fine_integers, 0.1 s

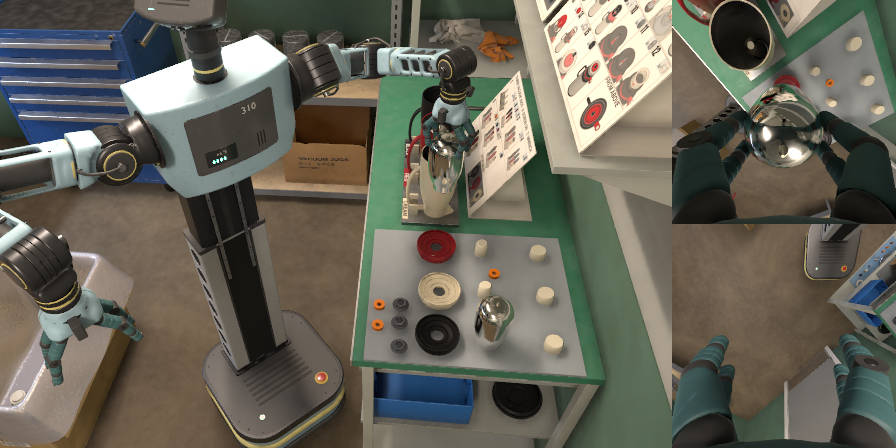R 380 -418 496, 0 0 -100, 0 100 0, 112, tips 19 -66 131, 19 66 131, -19 66 131, -19 -66 131. L 255 490 382, 2 0 -100, 97 24 2, 70, tips 19 42 131, 19 -44 131, -19 -43 131, -19 43 131. Base. Camera 1029 -362 1284, -58 38 -72, 58 81 -4
38040,-41763,49571,-4,-31389,-31,11170,1857,-6585,13116,1857,6570,13121,-1857,6570,13121,-1857,-6570,13121,25477,48985,38204,19314,24601,130,6977,1881,4194,13092,1857,-4403,13122,-1857,-4308,13127,-1857,4271,13131,0,0,0

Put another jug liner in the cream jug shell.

38054,-41771,49572,-3,-31392,-22,11170,1857,-6583,13116,1857,6567,13122,-1857,6567,13123,-1857,-6567,13123,19410,53411,41338,19409,24728,-21,5520,1847,1574,12638,1857,-54,12028,-1857,-63,12023,-1857,33,12033,-5,-1,4
